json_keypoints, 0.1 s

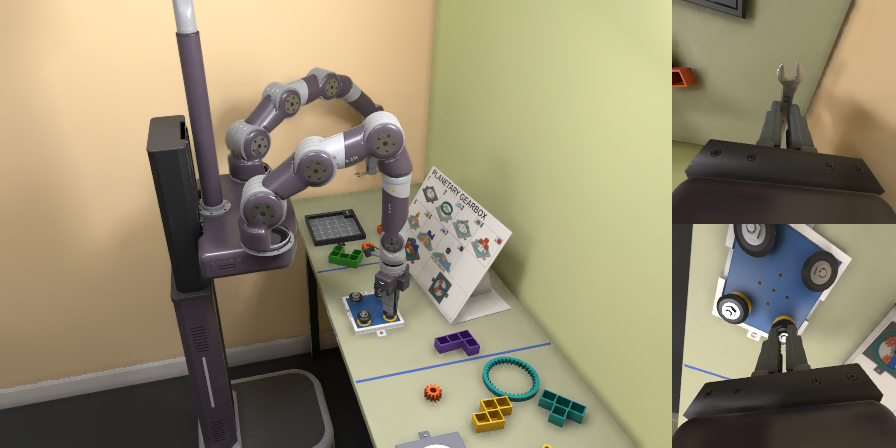R 368 -237 56, -1 1 -100, 79 61 -1, 12. L 513 445 120, -1 0 -100, -6 100 0, 13. Base. Camera -23 -1350 1040, 18 83 -52, 97 -23 -2
{"right": {"points": [369.7, -237.9, 175.8, 355.7, -246.8, 55.9, 380.8, -227.2, 55.8]}, "left": {"points": [513.6, 445.8, 239.7, 511.8, 461.9, 119.6, 513.9, 428.7, 119.7]}, "base": [0.0, 0.0, 0.000]}

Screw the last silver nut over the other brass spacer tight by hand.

{"right": {"points": [370.0, -237.8, 175.6, 358.9, -239.6, 55.7, 378.4, -235.3, 55.5]}, "left": {"points": [513.8, 445.7, 239.8, 512.5, 455.2, 119.7, 513.8, 435.2, 119.8]}, "base": [0.0, -0.1, 0.000]}
